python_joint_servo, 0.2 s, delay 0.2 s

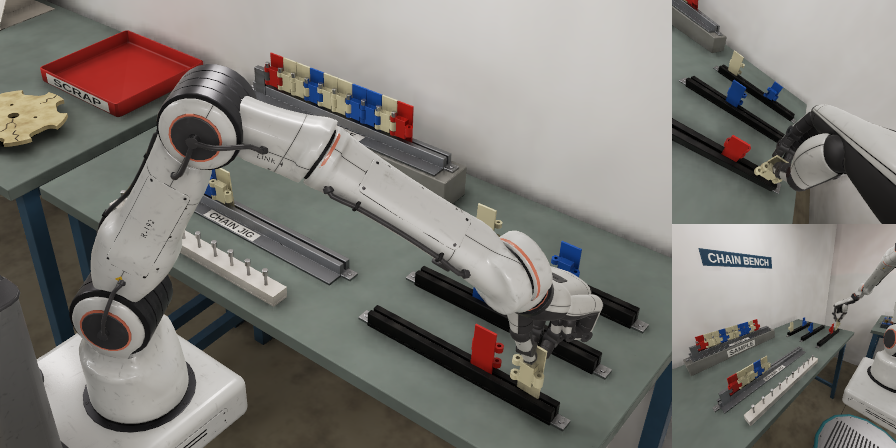R joints 61 20 101 34 55 -104, 465 -446 127, 5 0 -100, 100 -3 5, 0, tips 21 54 176, 33 75 177, 10 75 178, -14 59 82, -31 58 74. Torso joints 516. Base. Camera -471 -874 1097, 60 53 -60, 65 -76 -2
arm.servo_j([1.062, 0.357, 1.768, 0.599, 0.958, -1.824])
arm.gripper.move(0.000)
arm.move_thumb(0.021, 0.054, 0.176)
arm.move_index(0.033, 0.075, 0.177)
arm.move_middle(0.010, 0.075, 0.178)
arm.move_ring(-0.014, 0.059, 0.082)
arm.move_little(-0.031, 0.058, 0.074)
torso.move(0.516)
base.move(0.000, 0.000, 0.000)

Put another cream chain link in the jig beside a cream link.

arm.servo_j([1.030, 0.243, 1.733, 0.464, 1.060, -1.679])
arm.move_thumb(0.022, 0.064, 0.173)
arm.move_index(0.032, 0.072, 0.176)
arm.move_middle(0.009, 0.068, 0.175)
arm.move_ring(-0.015, 0.061, 0.079)
arm.move_little(-0.031, 0.059, 0.072)
